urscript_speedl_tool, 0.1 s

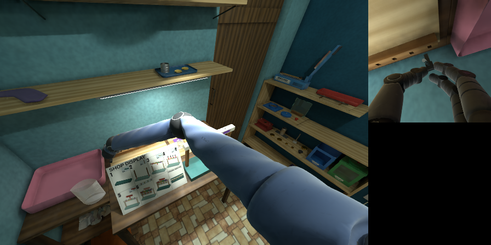R -541 795 711, -38 61 69, -92 -30 -24, 5, tips 0 -15 176, 15 18 178, -15 9 176. Base. Head -11 37. Camera 907, 0 61 79, 100 0 0

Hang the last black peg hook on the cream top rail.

speedl(in_tool([-0.117, -0.197, -0.087, 0.00, 0.04, 0.02]), a=5)
rq_move(255)
set_thumb([0.000, 0.000, 0.000])
set_index([0.000, 0.000, 0.000])
set_middle([0.000, 0.000, 0.000])
set_base([0.000, 0.000, 0.00])
set_head([0.00, 0.00])
